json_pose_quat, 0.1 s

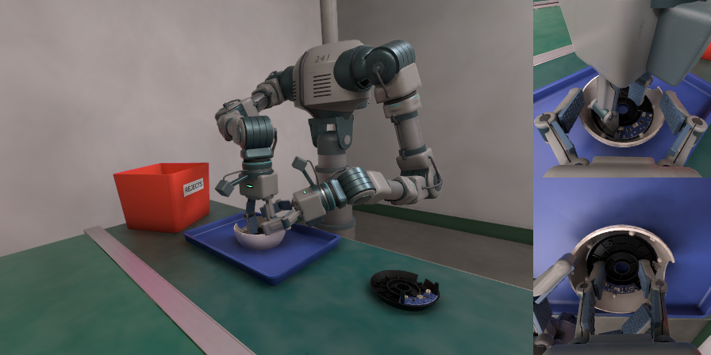R 448 190 26, 0 0 -100, 23 -97 0, 43. L 448 195 52, 80 -52 -29, -55 -84 0, 96. Camera 768 681 264, -56 -80 -19, -81 58 -6
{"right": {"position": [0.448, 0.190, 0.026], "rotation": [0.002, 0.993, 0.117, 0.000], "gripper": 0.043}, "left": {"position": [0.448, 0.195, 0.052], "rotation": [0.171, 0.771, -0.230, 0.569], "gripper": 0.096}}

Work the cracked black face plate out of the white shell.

{"right": {"position": [0.443, 0.191, 0.041], "rotation": [0.000, 0.992, 0.122, -0.005], "gripper": 0.034}, "left": {"position": [0.450, 0.196, 0.033], "rotation": [0.164, 0.778, -0.235, 0.559]}}
